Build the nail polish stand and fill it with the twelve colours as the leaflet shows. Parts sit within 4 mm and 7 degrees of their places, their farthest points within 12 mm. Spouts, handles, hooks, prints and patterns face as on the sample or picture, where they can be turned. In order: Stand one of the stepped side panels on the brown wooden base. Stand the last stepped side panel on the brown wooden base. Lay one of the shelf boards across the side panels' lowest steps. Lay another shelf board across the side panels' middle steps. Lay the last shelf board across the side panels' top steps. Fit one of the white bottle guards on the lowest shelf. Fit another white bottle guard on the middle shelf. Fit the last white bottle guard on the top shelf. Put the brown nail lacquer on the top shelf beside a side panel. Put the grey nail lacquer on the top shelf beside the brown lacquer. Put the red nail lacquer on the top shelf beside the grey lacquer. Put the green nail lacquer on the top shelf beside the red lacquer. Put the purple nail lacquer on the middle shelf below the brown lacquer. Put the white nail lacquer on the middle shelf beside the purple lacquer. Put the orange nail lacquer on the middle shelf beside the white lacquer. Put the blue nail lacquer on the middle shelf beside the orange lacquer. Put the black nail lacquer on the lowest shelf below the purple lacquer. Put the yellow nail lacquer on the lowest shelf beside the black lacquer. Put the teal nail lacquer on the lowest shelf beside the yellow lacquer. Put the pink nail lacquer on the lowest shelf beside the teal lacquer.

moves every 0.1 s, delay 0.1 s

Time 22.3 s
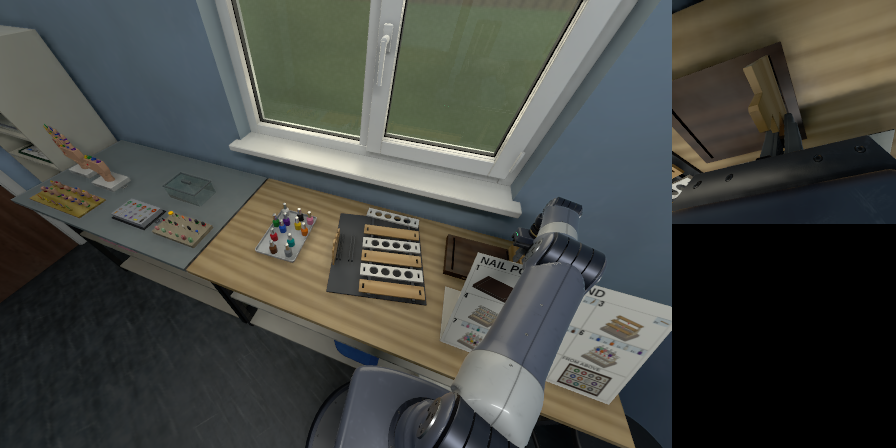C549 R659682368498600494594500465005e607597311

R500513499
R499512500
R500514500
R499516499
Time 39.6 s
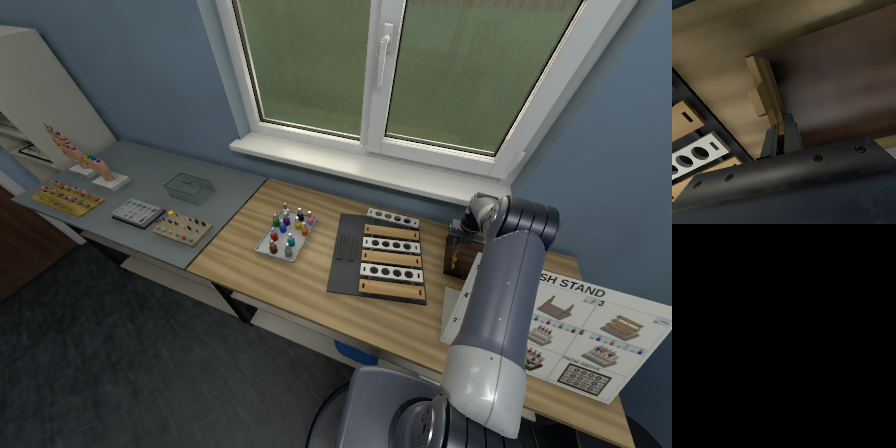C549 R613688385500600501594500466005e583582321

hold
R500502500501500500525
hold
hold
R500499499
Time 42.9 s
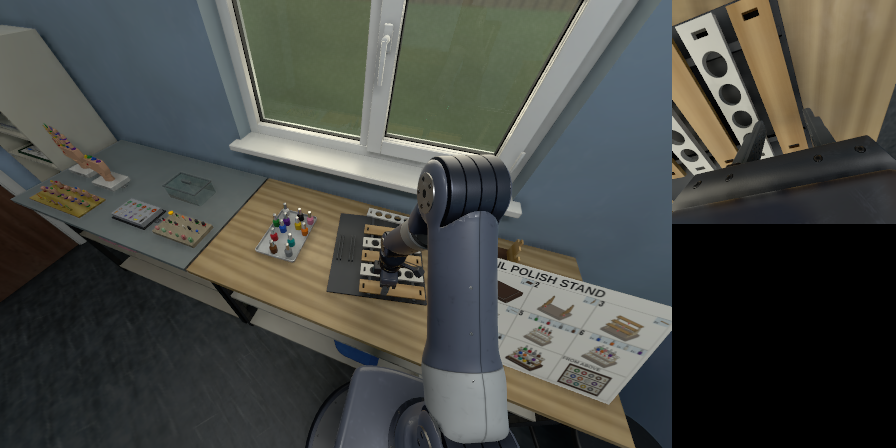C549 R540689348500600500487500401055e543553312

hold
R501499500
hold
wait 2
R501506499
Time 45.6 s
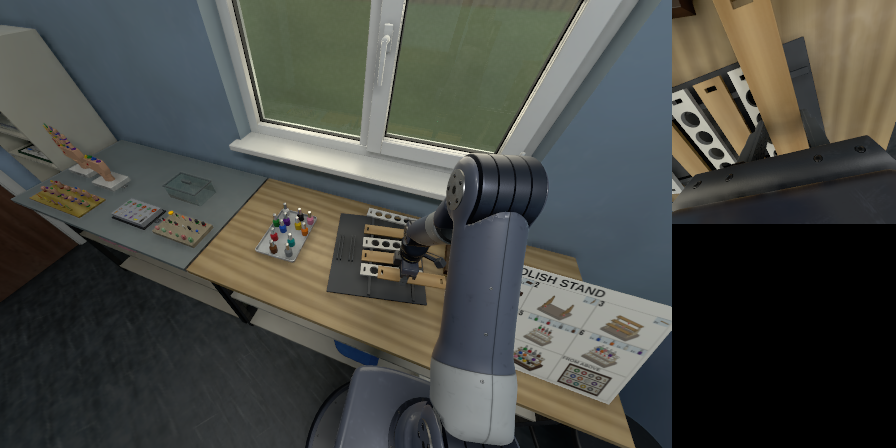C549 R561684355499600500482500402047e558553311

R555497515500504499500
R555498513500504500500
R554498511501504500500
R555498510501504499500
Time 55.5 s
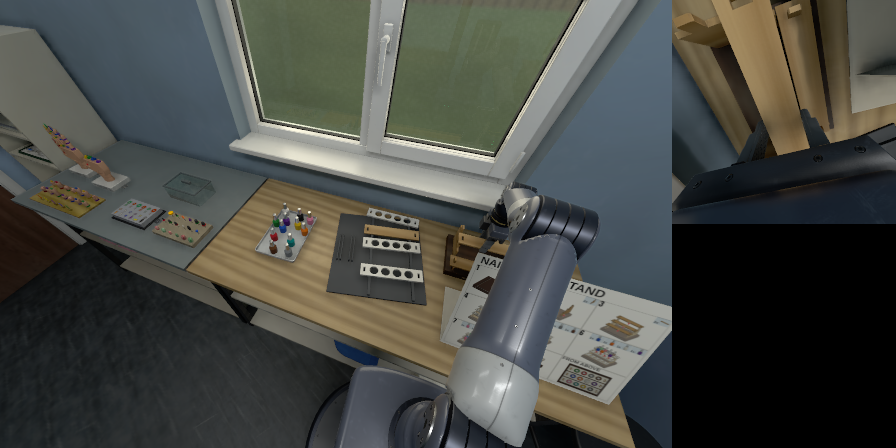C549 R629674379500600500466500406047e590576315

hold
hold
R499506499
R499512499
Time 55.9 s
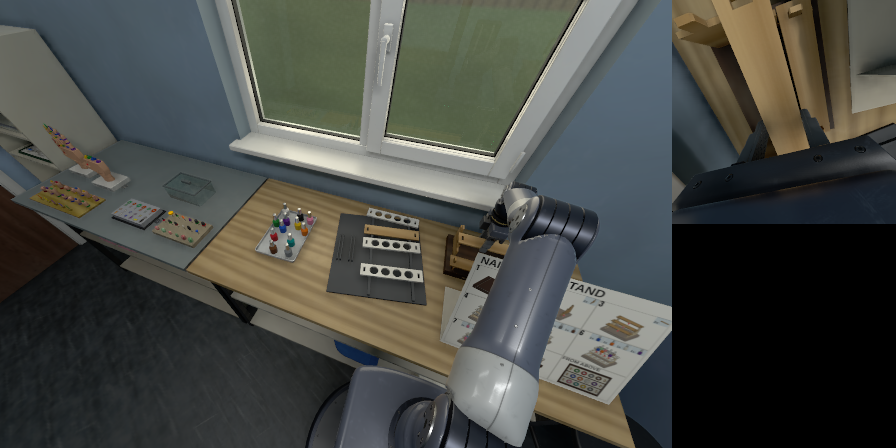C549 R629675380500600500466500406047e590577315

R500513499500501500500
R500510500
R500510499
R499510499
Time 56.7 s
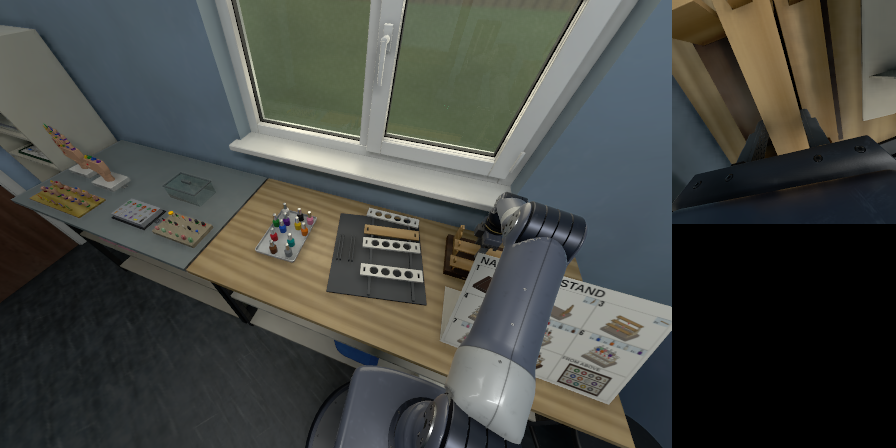C549 R629684380500600500465500406047e591582317

hold
hold
R500500499501500501510
hold
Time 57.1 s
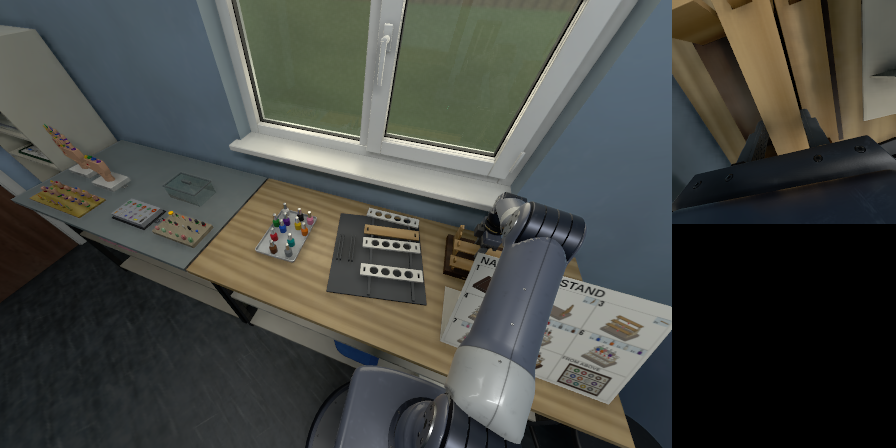C549 R629684380500600500466500406048e591582317

hold
hold
R499492499
R499482499
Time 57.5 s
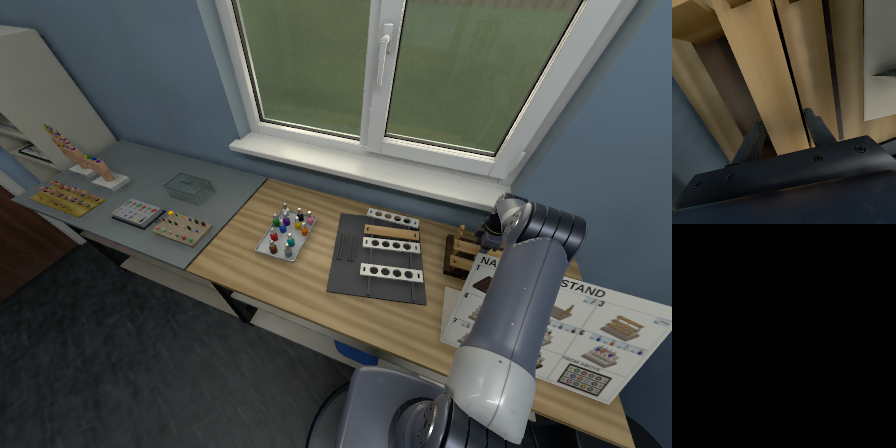C549 R629683380500600501466500406057e591581316

R495473498
R489470497500499500500
R479477496
R468492496500498500500
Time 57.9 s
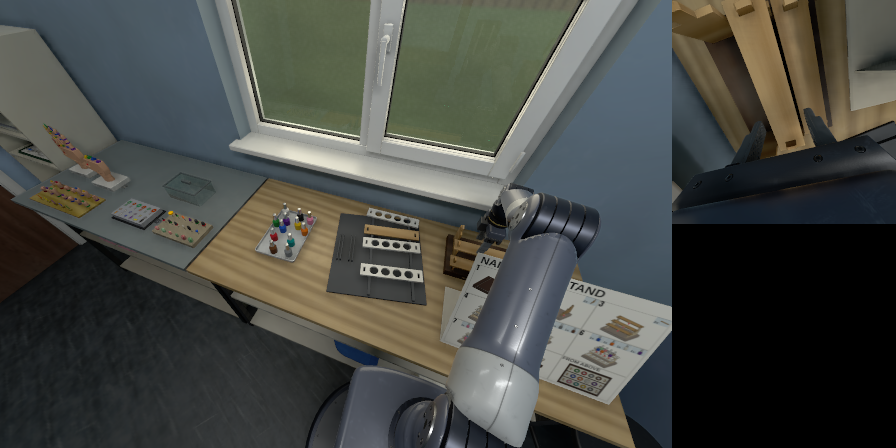C549 R624672379500600501466501406057e587572314

R458504501500497500500
R451509508500497500500
R449511515500497500500
R449511519500497500500
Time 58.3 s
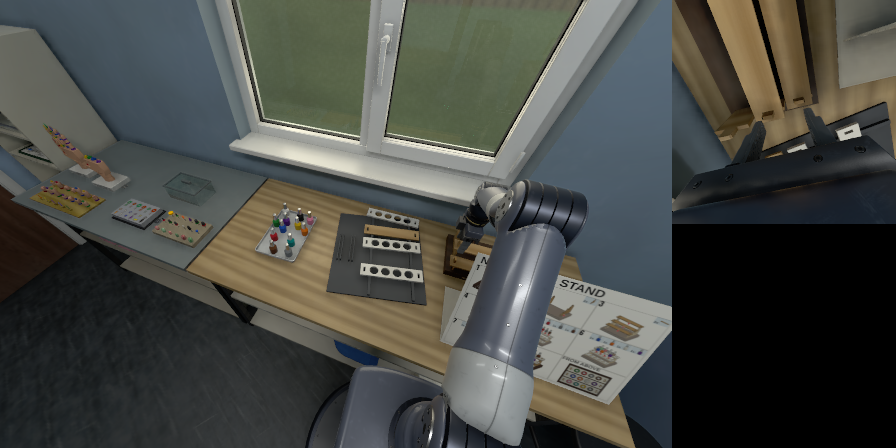C549 R607675381500600501470501405057e580568315

R450511522500497500500
R451511525500496500500
R452511525500496501500
R452511527500497501500
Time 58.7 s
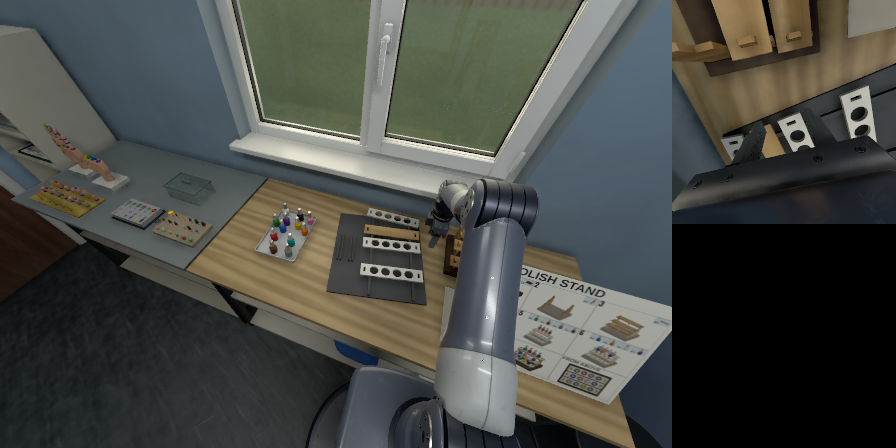C549 R582681392500600500476500403057e566574324

R453511527500497500500
R453511528500497500500
R455510528501497500500
R457510527501497500500
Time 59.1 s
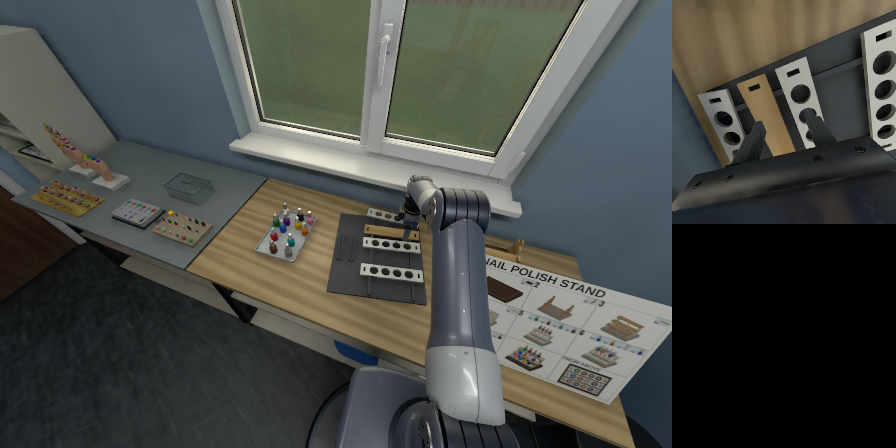C549 R564685403500600499480499402057e558583329

R462508523500497500500
R473506517500498501500
R485503510501499501500
R494501503
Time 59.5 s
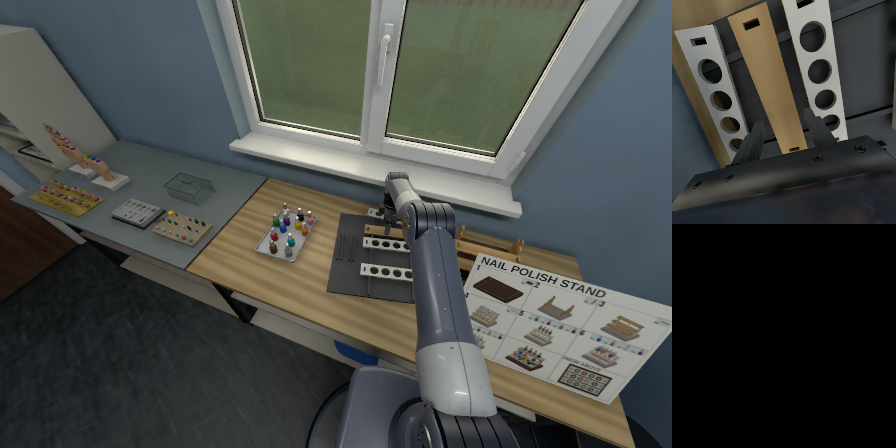C549 R549689412500600500483500401057e549597334

hold
hold
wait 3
R502499499
hold
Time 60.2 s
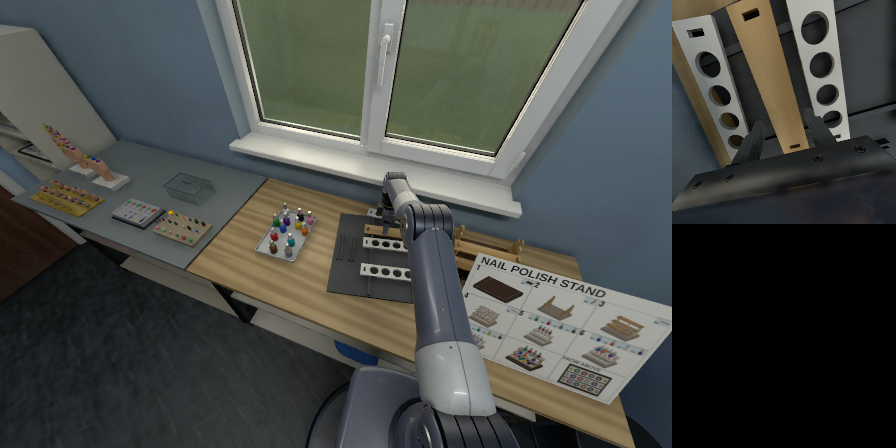C549 R549689412500600500483500401057e549597334

hold
hold
R500505499
R500511499
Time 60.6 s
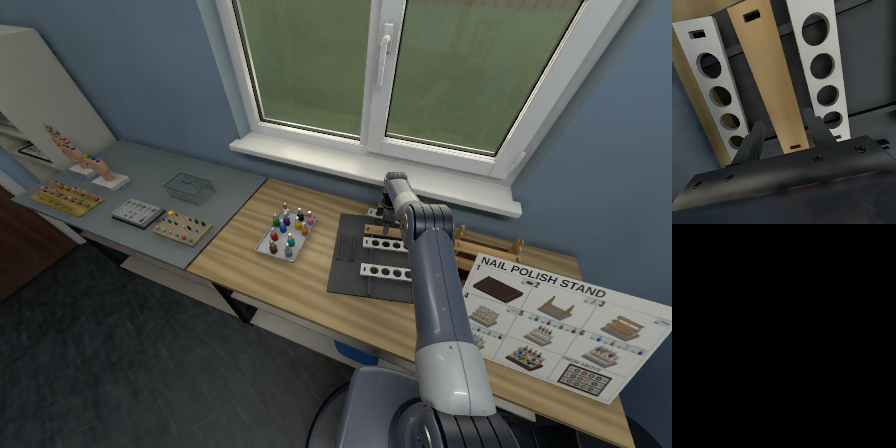C549 R549690413500600500483500401057e549598334

R500514498
R500512499
R501511499
R501509499
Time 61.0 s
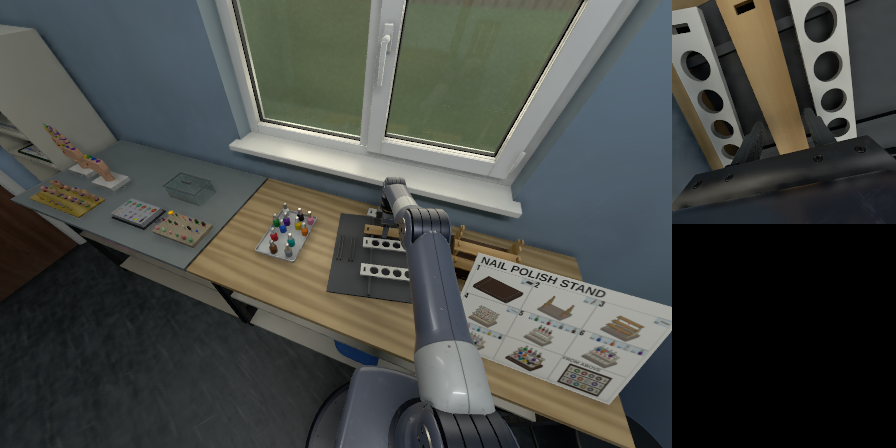C549 R549696412500600500483500401057e549602335

R501504499
R500501499
hold
R500499499500500500485
hold
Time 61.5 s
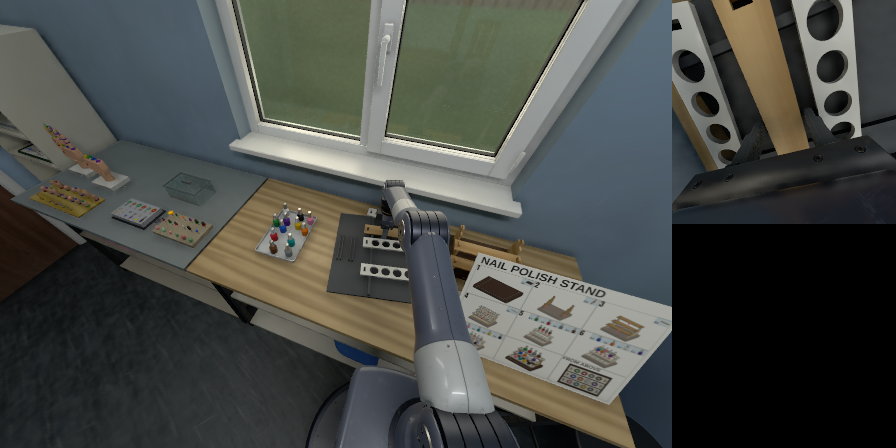C549 R549697412500600500483500401057e549603335

hold
hold
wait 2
R501494499
R501484498
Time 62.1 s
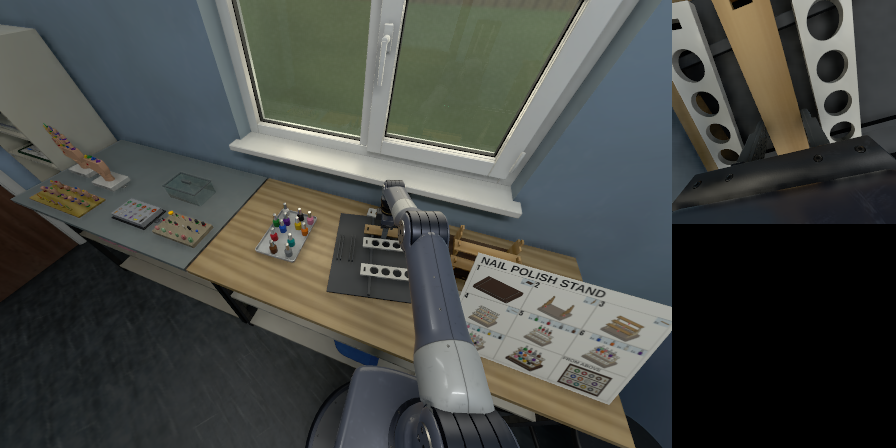C549 R549697412500600500483500401047e549603335

R503471498
R505459498
R511453496
R518452494500501500500
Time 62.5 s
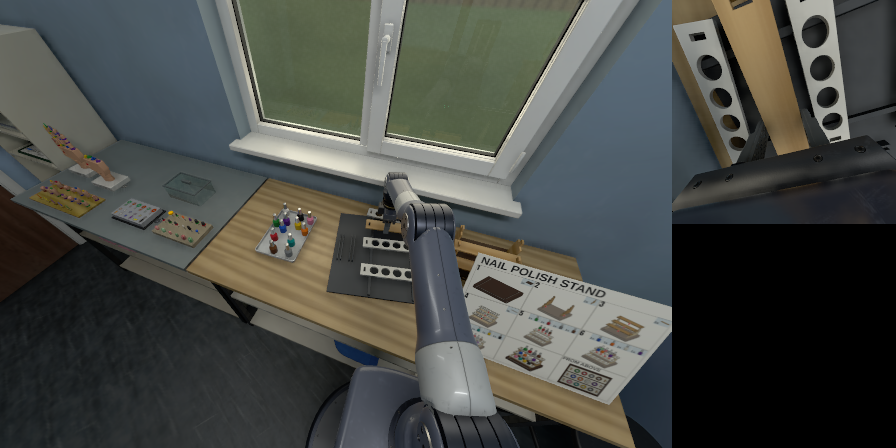C549 R550686412500600500483500401047e549595333

R527457492500502500500
R535466490500502500500
R544477488499503500500
R548488487499503500500
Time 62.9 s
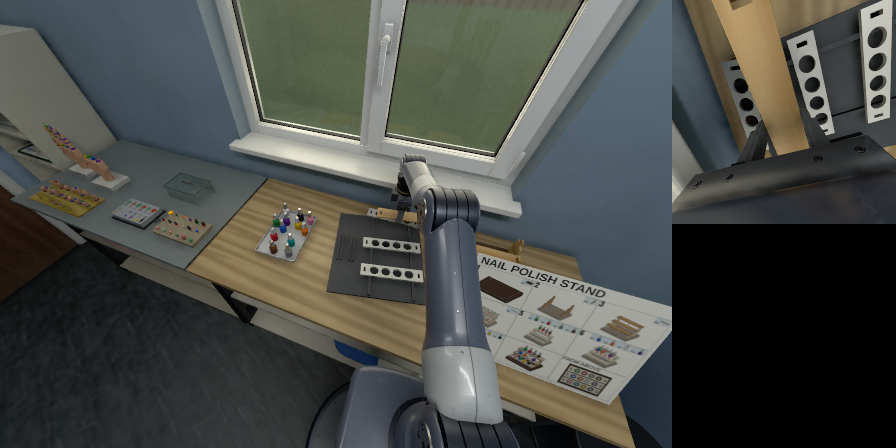C549 R561668409500600501481501402047e555582329

R549496486500503500500
R550499486501503499500
R550500486500503499500
R550501486500503500500
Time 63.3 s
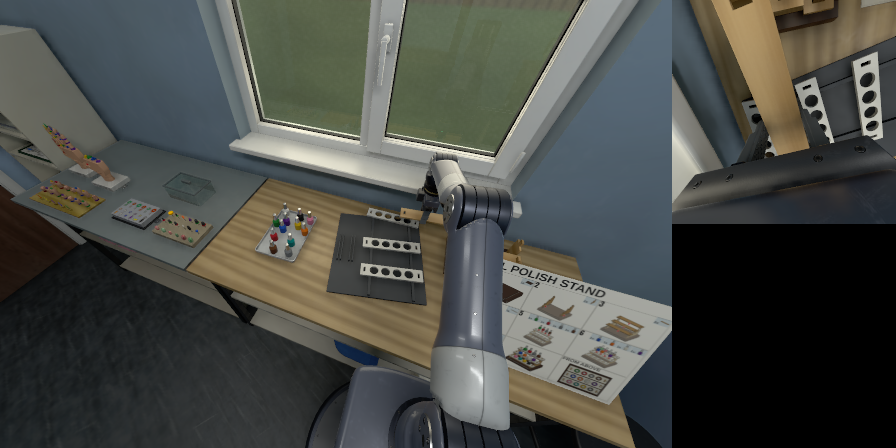C549 R582666404500600501477500403047e566578326

R550501486500503500500
R550501486500503500500
R550501487500503500500
R551500487500503499500
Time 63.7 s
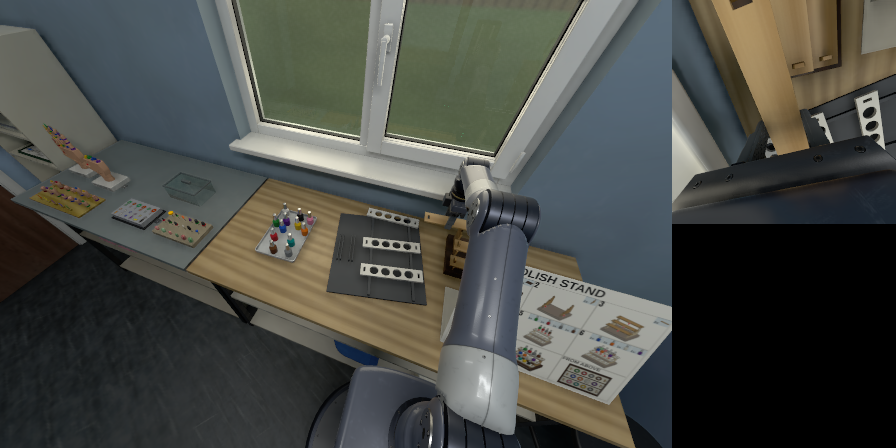C549 R607667398499600500472500404047e580582323

R548500487500503499500
R546500487500503500500
R538501489500503500500
R527501492
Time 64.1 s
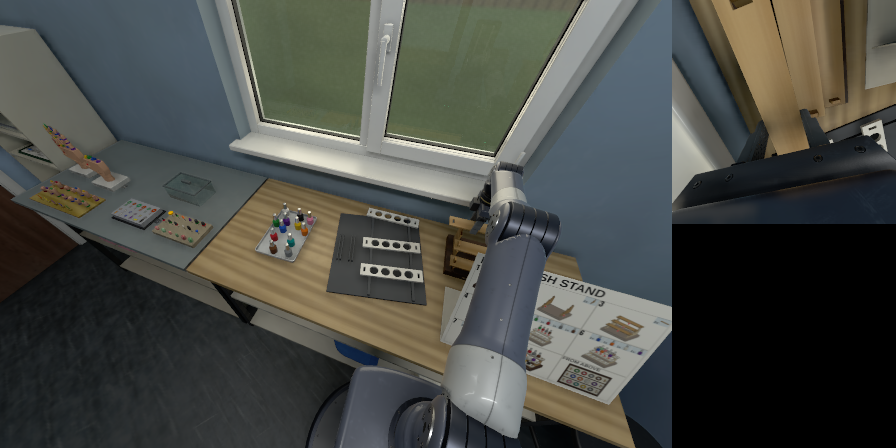C549 R626667394499600500468500405047e588587321

R516499495500501499500
hold
R501499499
hold
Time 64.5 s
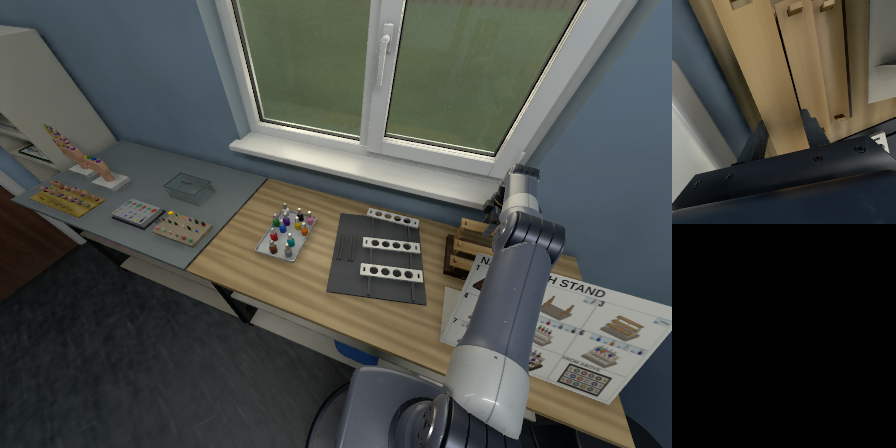C549 R634667392500600500466500406047e592591320

hold
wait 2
R499499500
hold
R499499499
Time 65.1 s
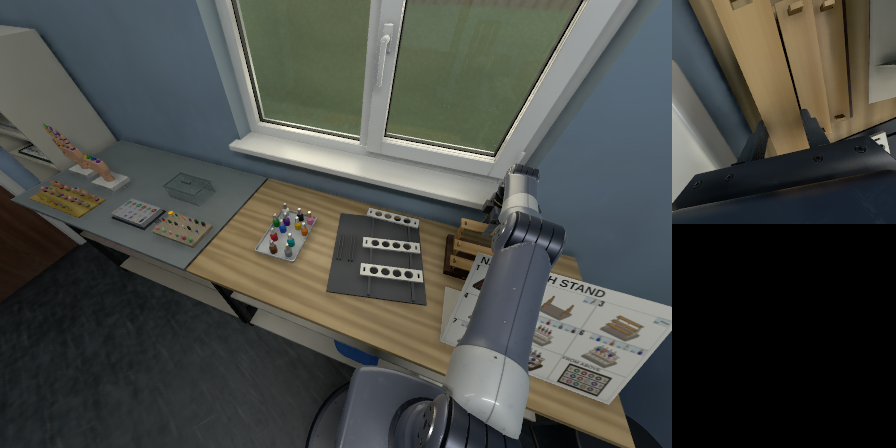C549 R633668392500600500466500406047e592591320

hold
hold
R499505499501500501500
R499511499
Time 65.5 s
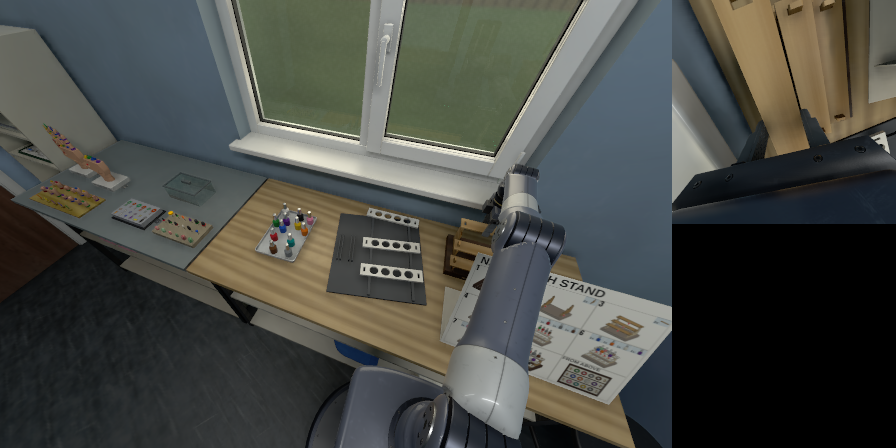C549 R633668392500600500466500406047e592591320

R500513498
R500512499
R500511499
R500509499
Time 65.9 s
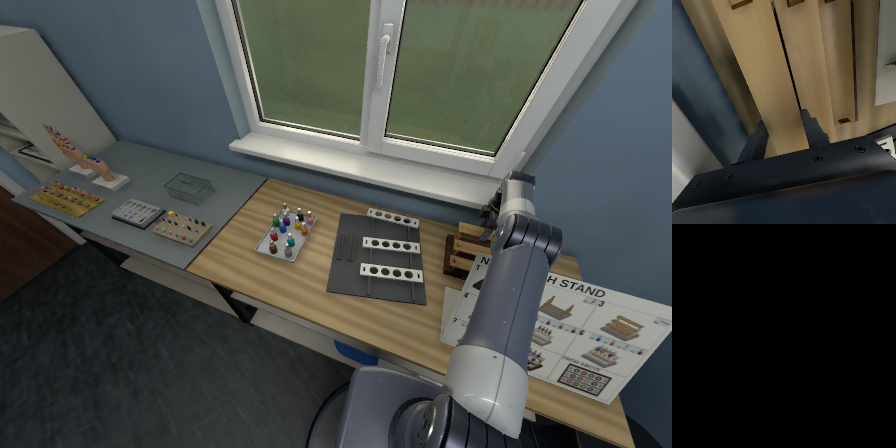C549 R633674392499600501466501406047e592594320

R500505499
hold
hold
R499501499500500501510
hold
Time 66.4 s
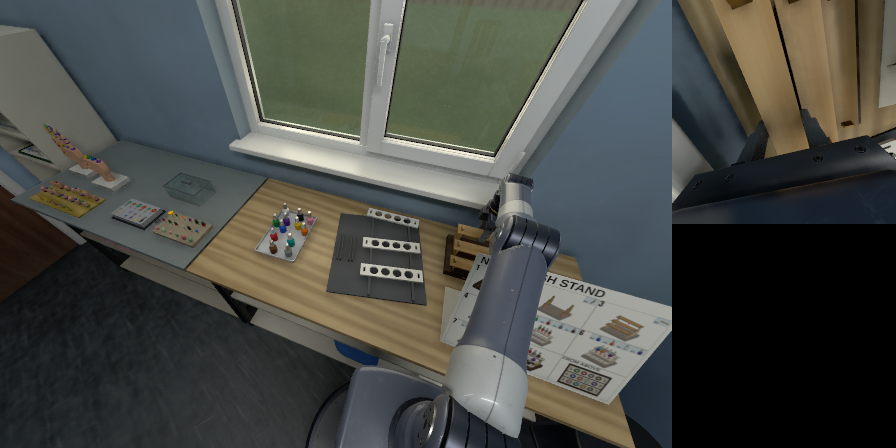C549 R633676392499600501466501406047e592595321

hold
hold
R500496499
R499488499
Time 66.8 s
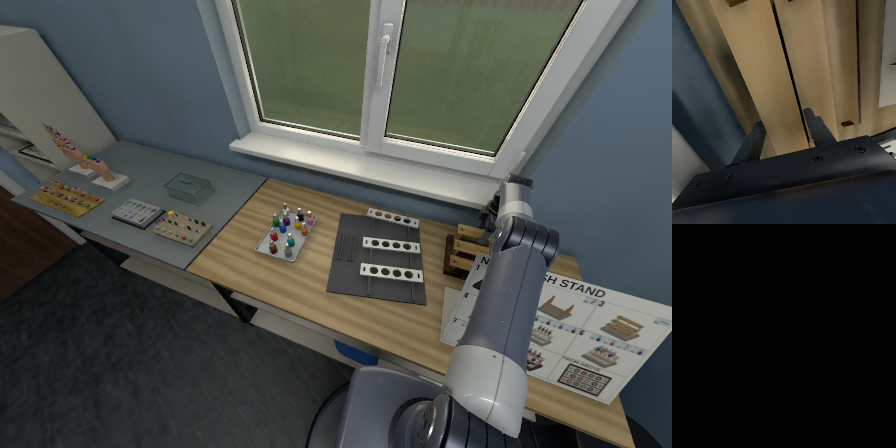C549 R633676392499600501466500406057e593595321

R497479497500499500500
R490478491500495500500
R481483484500490500472
R469494477500484500500
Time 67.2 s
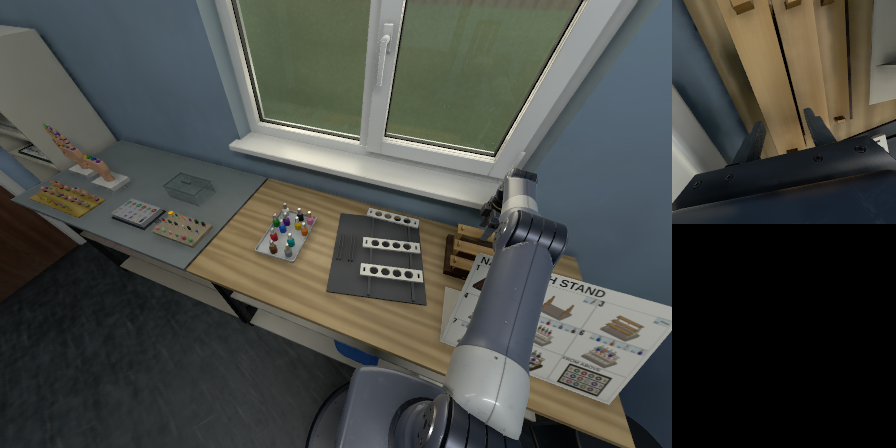C549 R631669390499600501469500405057e591588319

R460504473500479500500
R455509475500476500500
R453511478500473500500
R454512481500472500500
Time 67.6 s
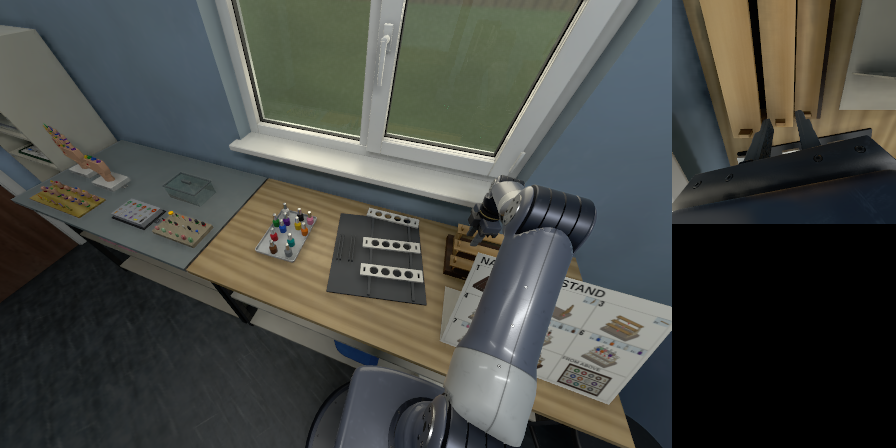C549 R613671379499600501503501400029e581566314

R455512484499473500500
R455511486499473500500
R456511487500473500500
R456511488500473500500
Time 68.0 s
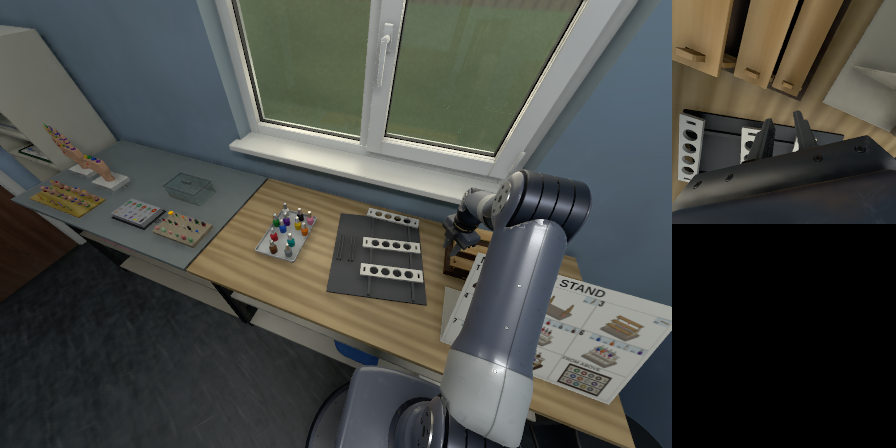C549 R594676373500600500544500410029e571560313

R456511489500473500500
R457511489500473500500
R458511490500473500500
R458511491500472501500
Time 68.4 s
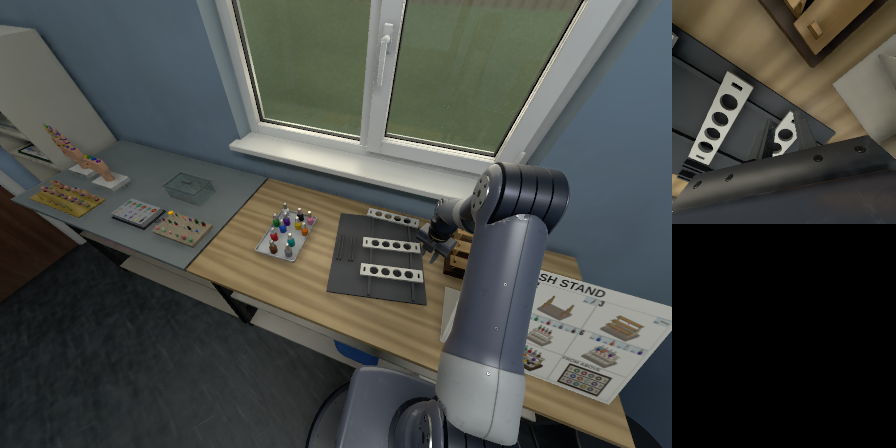C549 R577681369500600500573500431029e564558314

R457511491500472501500
R459510492500474500500
R463509493500476500500
R472508494500482501500
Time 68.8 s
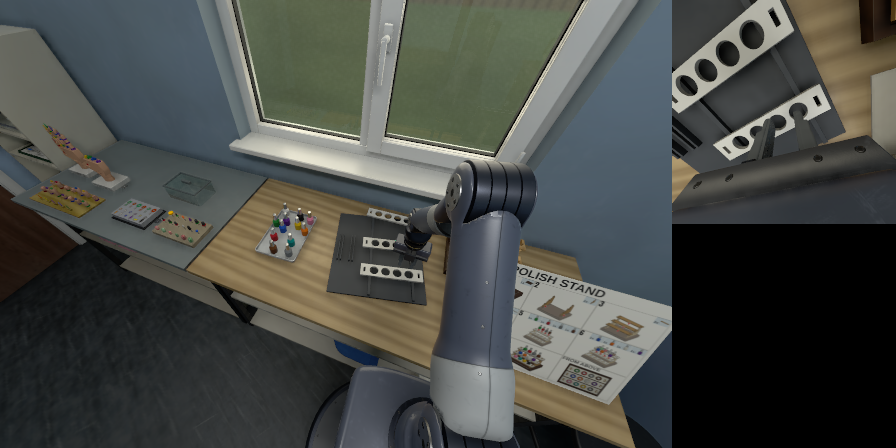C549 R557686365500600500596500471029e552558316

R481505496501488501500
R491502497500494500500
R497500498500498500500
hold
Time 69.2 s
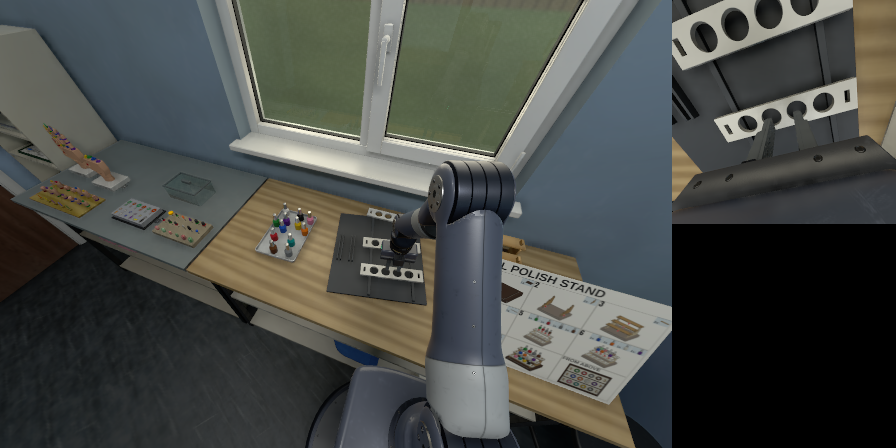C549 R550688363500600500599500486029e549559316

hold
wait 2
R501499499
R502499499
hold
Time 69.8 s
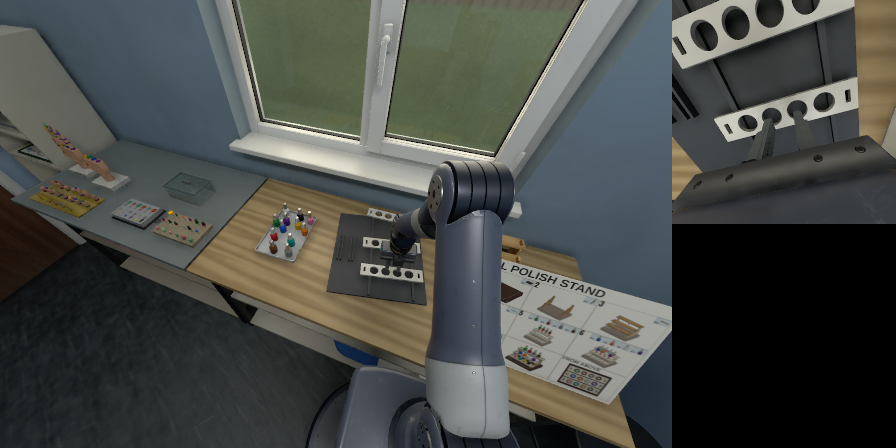C549 R550688363500600500599500486029e549558316

hold
hold
R500508499
R500516499
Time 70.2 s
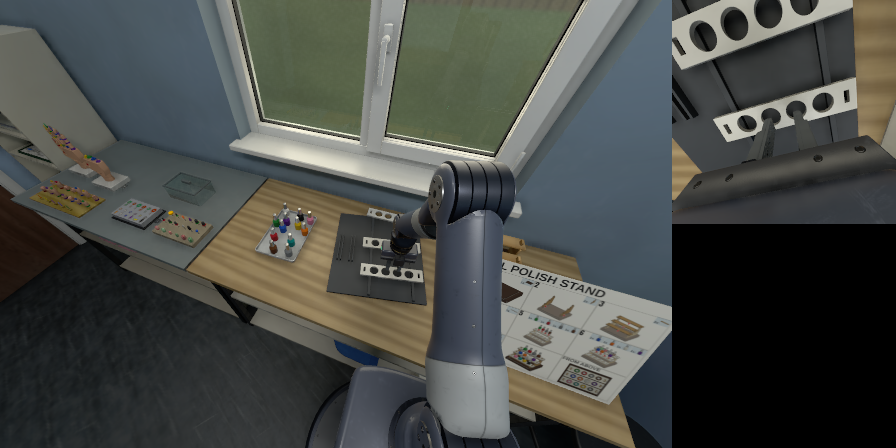C549 R550689363500600501599500486029e549558316

R500517499
R500513500
R500507499
R500502499
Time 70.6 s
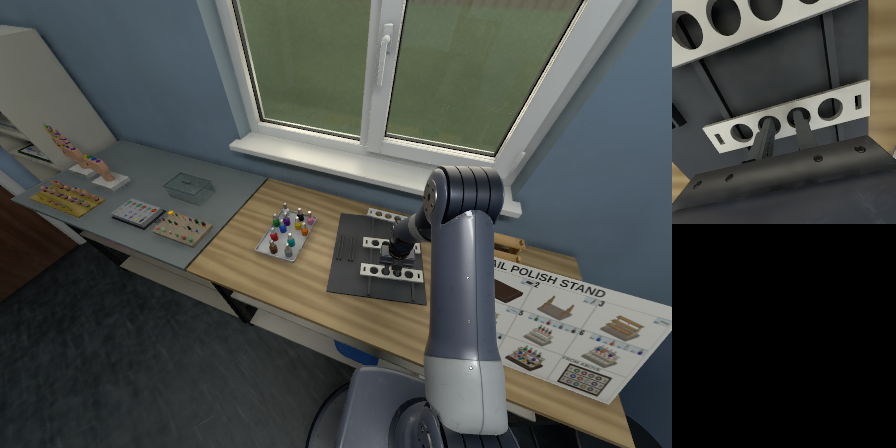C549 R550696363500600500599500486029e549563320

hold
R500499499500500500471
hold
hold
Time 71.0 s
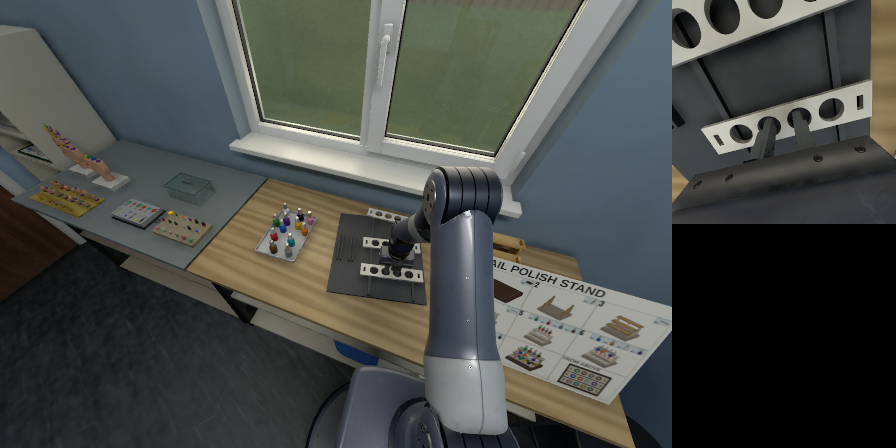C549 R550696363500600500599500486022e549564320

hold
hold
hold
R501498499
R502488500
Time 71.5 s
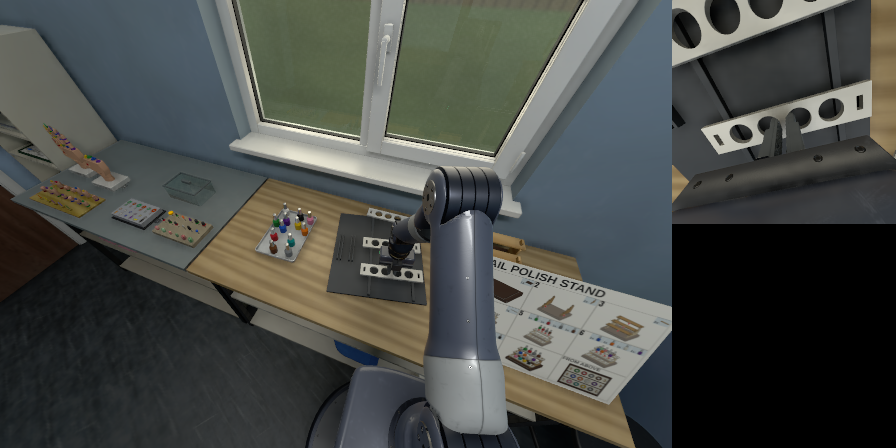C549 R550696363500600500599500486009e549564320

R506477501
R517470503500501500500
R530469507500502500500
R543476511500503500500
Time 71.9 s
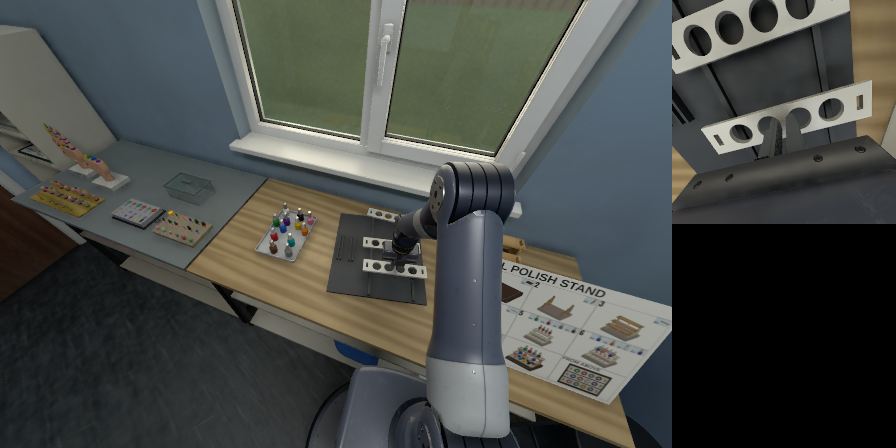C549 R553688364500600500599500486009e551559316

R551487513500503500500
R555493512500504500500
R555494510501504500500
R556494508501504499500
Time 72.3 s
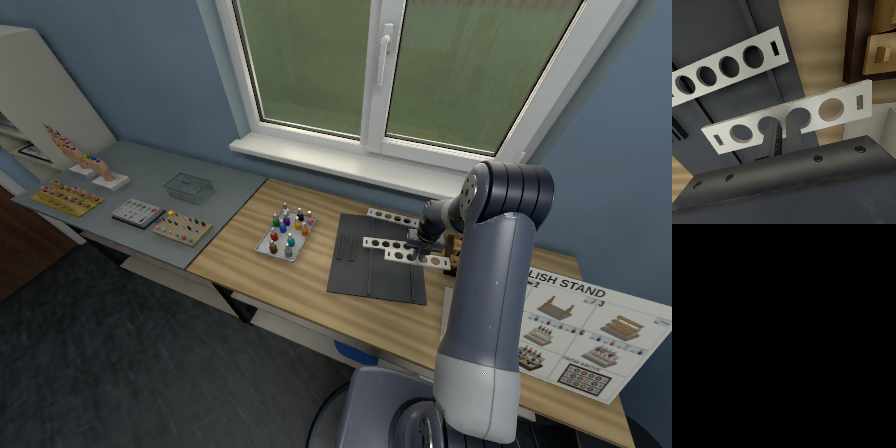C549 R577680370499600500598501480009e566559314

R556494505500504499500
R556494502500504500500
R556494498500504500500
R556493493500504499500
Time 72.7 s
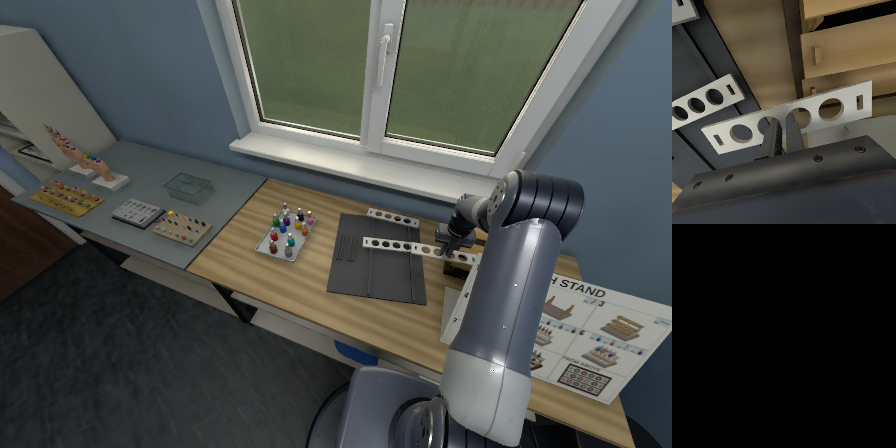C549 R598679373499600500597501475009e575563314

R554493488500504499500
R550494484501504500500
R546497482500504500500
R533503485500503500500
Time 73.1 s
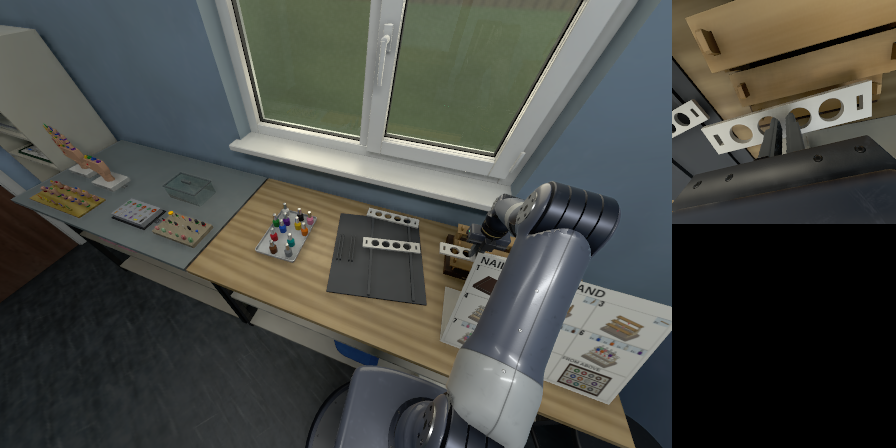C549 R622676369499600501595501469009e587566310

R520508491500502499500
R508507496500501499500
hold
hold
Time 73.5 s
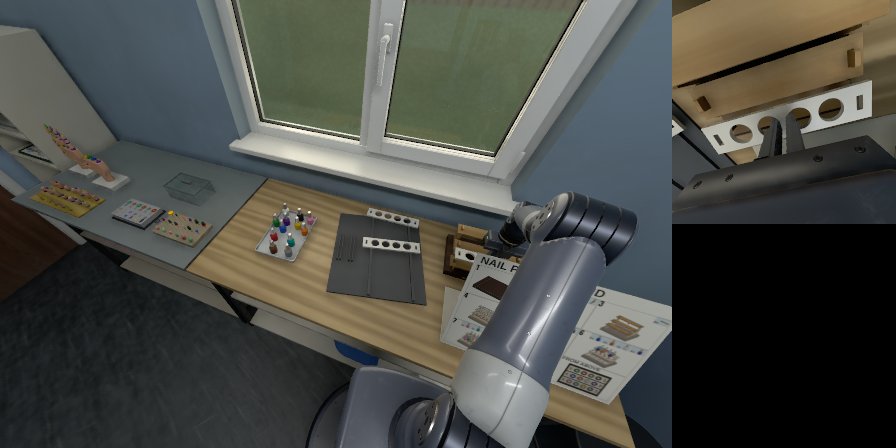C549 R632679365500600501594501466009e593569308

hold
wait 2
R499498499
hold
R499499500
